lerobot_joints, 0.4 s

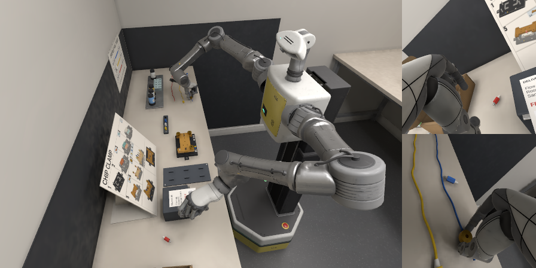R joints 85 82 -111 91 -92 91 -25, 470 -537 18, 0 0 -100, -67 -74 0, 11, tips 15 32 135, 16 70 136, 7 47 80, -11 44 71. L joints 113 95 -122 128 -144 58 -82, 565 418 143, 32 11 -94, -89 -32 -34, 34, tips 14 -16 125, 16 -86 127, 7 -47 80, -11 -43 71. Torso joints 728. Base. Camera 571 818 891, -9 -73 -67, -99 14 -2
{"right_j1.pos": 85.3, "right_j2.pos": 82.5, "right_j3.pos": -111.3, "right_j4.pos": 91.3, "right_j5.pos": -92.0, "right_j6.pos": 90.8, "right_j7.pos": -24.7, "right_grip.pos": 10, "right_thumb_x.pos": 15.4, "right_thumb_y.pos": 31.6, "right_thumb_z.pos": 134.6, "right_index_x.pos": 16.3, "right_index_y.pos": 70.0, "right_index_z.pos": 135.8, "right_middle_x.pos": 7.1, "right_middle_y.pos": 47.4, "right_middle_z.pos": 80.2, "right_ring_x.pos": -10.8, "right_ring_y.pos": 43.6, "right_ring_z.pos": 71.2, "left_j1.pos": 113.0, "left_j2.pos": 95.0, "left_j3.pos": -122.2, "left_j4.pos": 128.0, "left_j5.pos": -144.3, "left_j6.pos": 57.6, "left_j7.pos": -81.8, "left_grip.pos": 33, "left_thumb_x.pos": 13.7, "left_thumb_y.pos": -16.2, "left_thumb_z.pos": 125.4, "left_index_x.pos": 16.1, "left_index_y.pos": -85.6, "left_index_z.pos": 126.5, "left_middle_x.pos": 6.6, "left_middle_y.pos": -47.2, "left_middle_z.pos": 80.0, "left_ring_x.pos": -10.6, "left_ring_y.pos": -43.2, "left_ring_z.pos": 70.8, "t1.pos": 728.0, "forward.pos": 0.0, "left.pos": 0.0, "turn_left.pos": 0.0}

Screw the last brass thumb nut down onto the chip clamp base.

{"right_j1.pos": 85.3, "right_j2.pos": 82.5, "right_j3.pos": -111.2, "right_j4.pos": 91.3, "right_j5.pos": -92.0, "right_j6.pos": 90.8, "right_j7.pos": -24.7, "right_grip.pos": 0, "right_thumb_x.pos": 16.4, "right_thumb_y.pos": 46.9, "right_thumb_z.pos": 129.8, "right_index_x.pos": 18.2, "right_index_y.pos": 54.0, "right_index_z.pos": 131.0, "right_middle_x.pos": 7.1, "right_middle_y.pos": 47.4, "right_middle_z.pos": 76.3, "right_ring_x.pos": -10.8, "right_ring_y.pos": 43.6, "right_ring_z.pos": 68.2, "left_j1.pos": 113.0, "left_j2.pos": 95.0, "left_j3.pos": -122.2, "left_j4.pos": 128.0, "left_j5.pos": -144.3, "left_j6.pos": 57.6, "left_j7.pos": -81.8, "left_grip.pos": 33, "left_thumb_x.pos": 13.4, "left_thumb_y.pos": -15.5, "left_thumb_z.pos": 125.5, "left_index_x.pos": 16.3, "left_index_y.pos": -85.3, "left_index_z.pos": 126.0, "left_middle_x.pos": 6.6, "left_middle_y.pos": -47.2, "left_middle_z.pos": 80.1, "left_ring_x.pos": -10.6, "left_ring_y.pos": -43.2, "left_ring_z.pos": 70.4, "t1.pos": 728.0, "forward.pos": 0.0, "left.pos": 0.1, "turn_left.pos": 0.0}
